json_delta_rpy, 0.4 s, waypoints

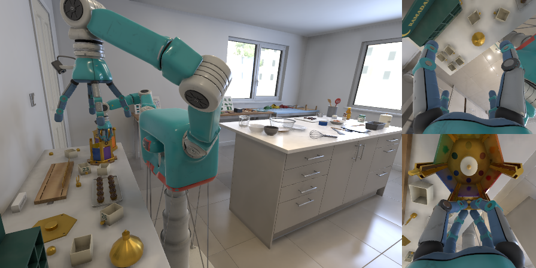R 242 -553 163, -1 2 -100, -93 36 2, 11, tips 0 -13 122, 12 0 122, 0 11 123, -11 0 123. L 378 317 483, 0 0 -100, 0 -100 0, 126, tips 0 73 123, 73 0 123, 0 -73 123, -73 0 123. Base. Camera 433 845 577, -54 -80 -27, -83 55 4

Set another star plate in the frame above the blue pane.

{"right": {"position": {"x": 32.8, "y": 31.8, "z": 42.5}, "rotation": {"roll": -0.4, "pitch": 0.3, "yaw": 9.9}, "grip": 0.29, "thumb": {"thumb_x": 0.0, "thumb_y": -11.7, "thumb_z": 1.6}, "index": {"index_x": 12.9, "index_y": 0.0, "index_z": 0.0}, "middle": {"middle_x": 0.0, "middle_y": 13.3, "middle_z": 0.0}, "ring": {"ring_x": -13.3, "ring_y": 0.0, "ring_z": 0.1}}, "left": {"position": {"x": 0.6, "y": 0.3, "z": 0.2}}, "base": {"forward": 0.1, "left": 0.0, "turn_left": 0.0}}
